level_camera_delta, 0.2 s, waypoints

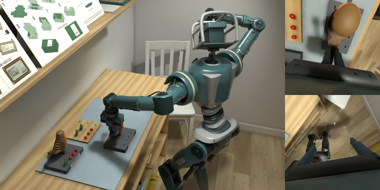R 434 792 1913, 0 100 0, 74 0 68, 110. L -134 1026 1274, 2 100 8, 95 1 -30, 12. Base. Camera 1979, 1 53 85, 100 -2 0

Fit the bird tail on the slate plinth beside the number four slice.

R499499500500500500500 L500506500499500500488 B500500500
